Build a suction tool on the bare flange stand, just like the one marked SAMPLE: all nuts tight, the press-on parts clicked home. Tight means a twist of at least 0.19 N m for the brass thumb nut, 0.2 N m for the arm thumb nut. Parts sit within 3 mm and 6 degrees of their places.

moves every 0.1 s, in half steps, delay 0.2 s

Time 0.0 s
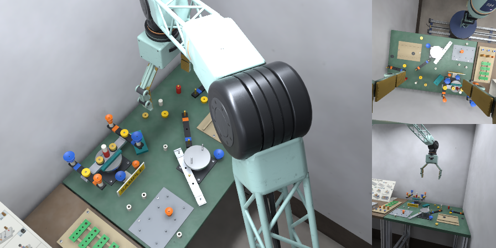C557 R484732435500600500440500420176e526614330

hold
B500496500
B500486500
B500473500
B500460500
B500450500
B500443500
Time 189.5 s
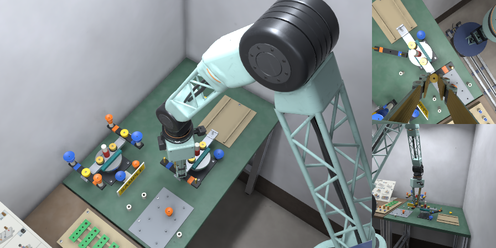C557 R492794397500600500512500401027e541609358

R502502499500584500500
R502502499499584498500
R502502499499584498500
R502502499499584498500
R502502499500584500500
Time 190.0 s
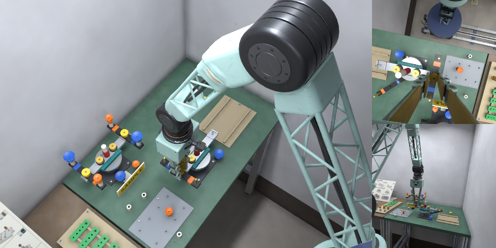C557 R492794397500600500434500425027e541609358

R502502499500584500500
R502502499500584500500
R501502497499584498500
R501502497500584500500
R501502497500582500500
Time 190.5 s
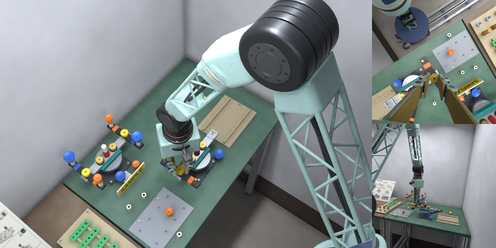C557 R492794397500600500401500485027e541609358

R500502500497582499500
R499502498497584499500
R499502498500584500500
R499502498502584499500
R499502498500584500500
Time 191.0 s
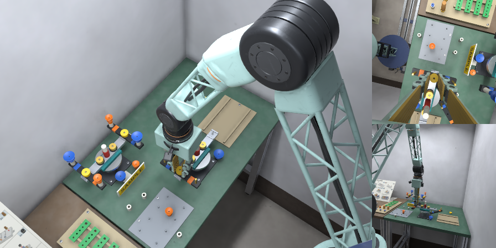C557 R493794397500600500423500564027e541609358

R499502498498584501500
R499502498498584501500
R500502500498582501500
R500502500500582500500
R499502498500582500500
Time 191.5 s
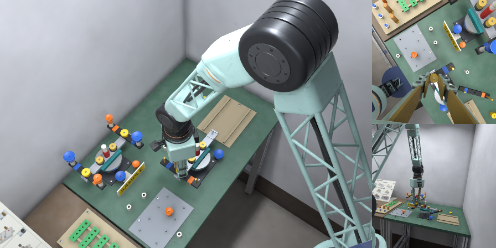C557 R493794397500600500489500599027e540609358

R499502498498564501500
R500502500498540501510
R500502500500520500509
hold
hold
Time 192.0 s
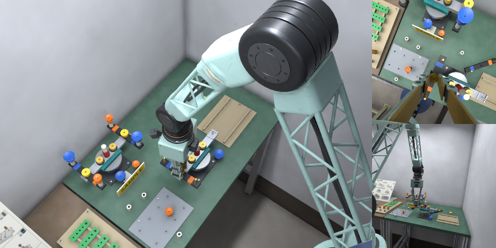C557 R493794397500600500536500593030e540609358

R500498500
R498498501500488500500
R500498500500470500500
R500498500498448501500
R500498500498428501500
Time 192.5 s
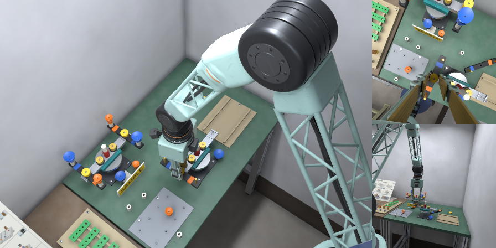C557 R493794397500600500528500596036e540609358

R500500500500418500500
R500500500501416502500
R500500500501416502500
R500500500500418500500
R499500498500420500500
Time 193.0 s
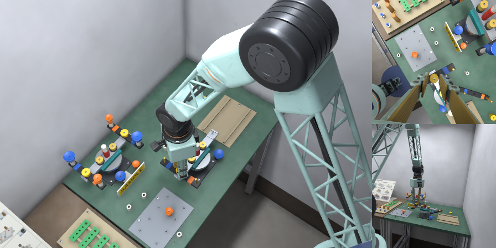C557 R493794397500600500465500594036e541609358

R500500500500420500500
R501500502500418500500
R498500501500418500500
R500500500500420500500
R500500500500418500500
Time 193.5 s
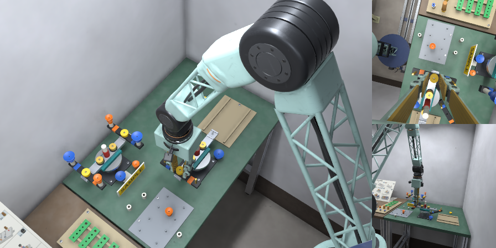C557 R492794397500600500407500537036e541609358

R500500500498418501500
R500500500498416501500
R500500500500416500500
R500500500500416500500
R500500500500416500500
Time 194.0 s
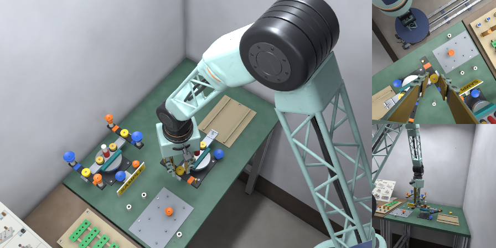C557 R493794397500600499405500469036e541609359

R500500500500416500500
R500500500501416502500
R500500500501416502500
R502500499500416500500
R500500500500416500500
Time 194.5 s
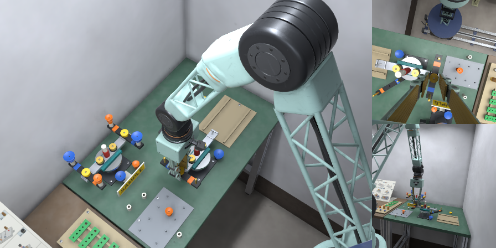C557 R493794397500600500462499408036e541609358

R500500500500416500500
R500500500500416500500
R498500501500416500500
R500500500500416500500
R502500499500416500500
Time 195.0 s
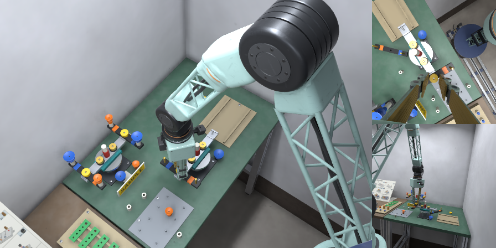C557 R492794397500600499538499408036e540609358

R500500500500416500500
R500500500498416501500
R500500500498416501500
R500500500500416500500
R500500500501414502500
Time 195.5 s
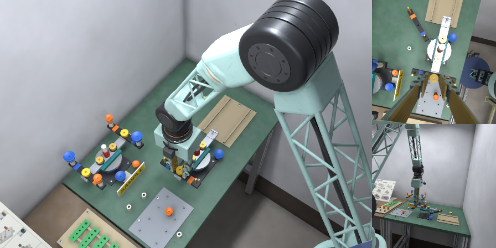C557 R493794396500600499589499454036e541609358

R500500500501416502500
R501500502500418500500
R500500500500438500500
R500500500500464500500
R500500500500484500500
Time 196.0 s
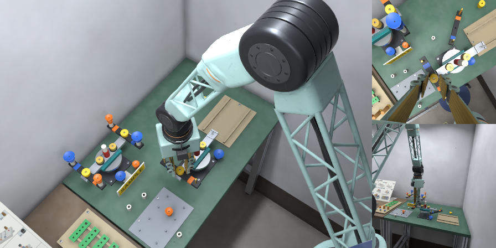C557 R493794397500600500595500532036e541609358

hold
hold
R500500500500502500486
hold
hold
hold
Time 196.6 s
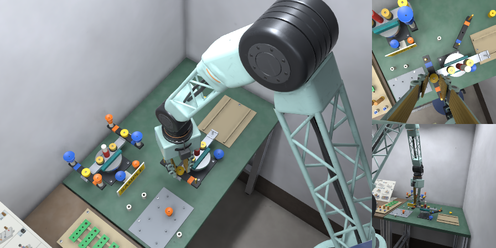C557 R493794397500600500592500539036e540609358

hold
hold
R500500500500500500494
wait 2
R500500500500534500500
R500500500500568500500
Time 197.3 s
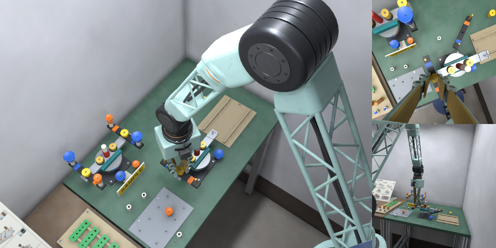C557 R492794397500600500592500539027e540609358

R500500500500582500500
R500500500500582500500
R500500500500582500500
R500500500500582500500
R500500500500582500500
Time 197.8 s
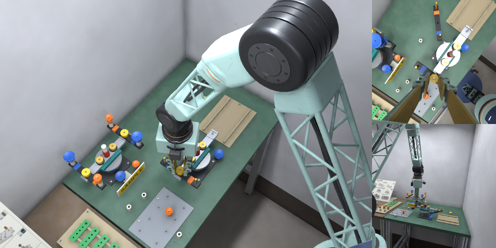C557 R492794397500600500595500470027e541609358

R500500500500584500500
R500500500499582498500
R500500500499582498500
R500500500500582500500
R500500500500584500500
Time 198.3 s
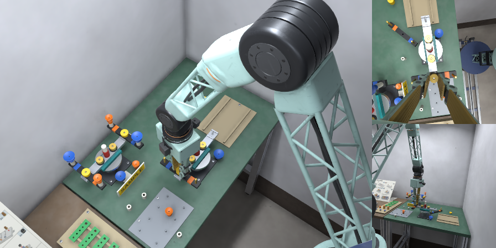C557 R492794397500600499555499416027e541609358

R500500500499582498500
R500500500499582498500
R500500500500582500500
R500500500500584500500
R500500500499582498500
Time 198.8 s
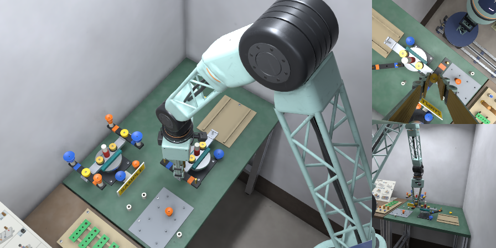C557 R492794397500600500473500404027e541609358

R500498500499582498500
R500498500500582500500
R500498500500584500500
R500498500500584500500
R500498500500582500500
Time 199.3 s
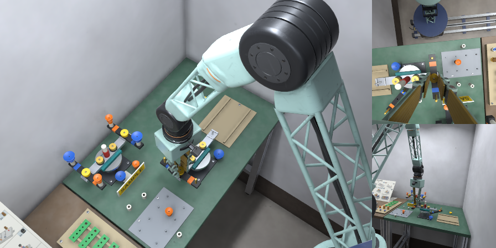C557 R492794397500600499414500449027e541609358

R500498500500582500500
R500498500499582498500
R500498500499582498500
R500498500499582498500
R500498500500584500500
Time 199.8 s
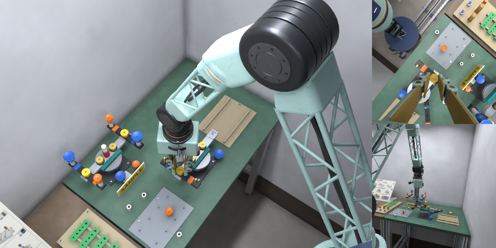C557 R493794397500600499403500523027e541609358

R500498500500584500500
R500498500499582498500
R500498500499582498500
R500498500500582500500
R500498500500582500500
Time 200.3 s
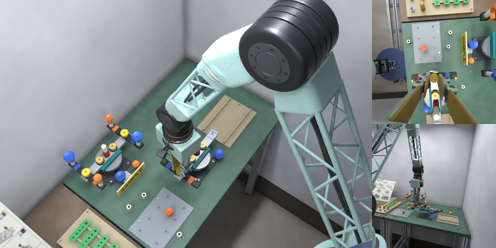C557 R493794397500600500446500584027e541609358

R500498500499582498500
R500498500499584498500
R500498500500582500500
R500498500500564500500
R500498500500540500510
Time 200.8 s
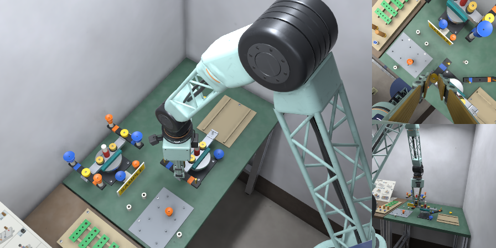C557 R493794397500600500520500598027e540609358

R500498500500518500509
hold
hold
R500500500500496500500
R500500500500472500500
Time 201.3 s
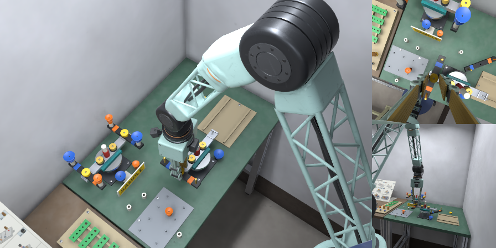C557 R492794397500600500538500593036e541609358

R500500500500440500500
R500500500500420500500
R500500500500416500500
R500500500500418500500
R500500500500418500500
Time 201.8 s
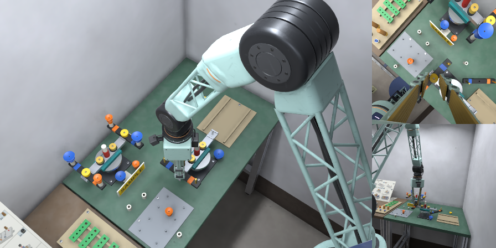C557 R493794397500600500486500599036e541609358

R500500500500418500500
R500500500498418501500
R500500500498418501500
R500500500500418500500
R500500500500416500500
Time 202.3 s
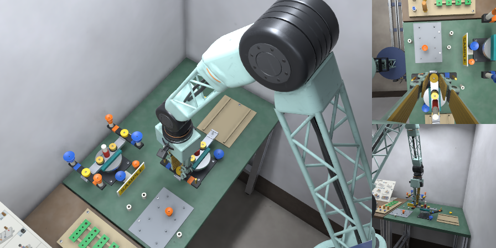C557 R492794397500600499422500562036e541609358

R500500500500416500500
R500500500500418500500
R499500498500418500500
R500500500500418500500
R501500502500418500500
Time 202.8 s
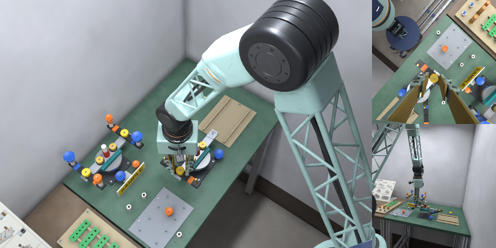C557 R492794396500600499401500490036e540609358

R500500500498418501500
R500500500498418501500
R500500500501416502500
R502500499501416502500
R500500500500418500500
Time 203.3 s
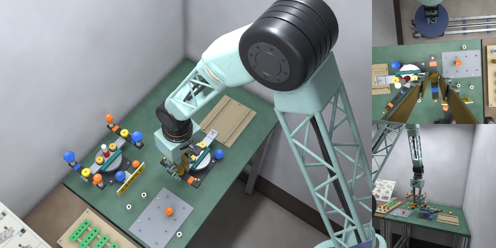C557 R492794397500600499436499423036e541609358

R498500501500418500500
R500500500500418500500
R502500499500418500500
R500500500500418500500
R500500500500418500500
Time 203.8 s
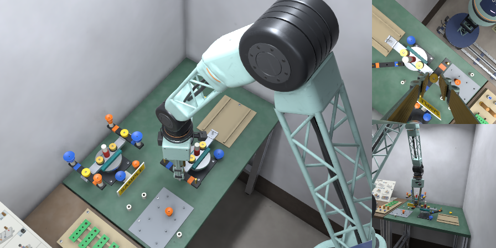C557 R493794397500600499507499400036e541609358

R500500500500418500500
R500500500498418501500
R500500500498418501500
R500500500501418502500
R500500500501416502500
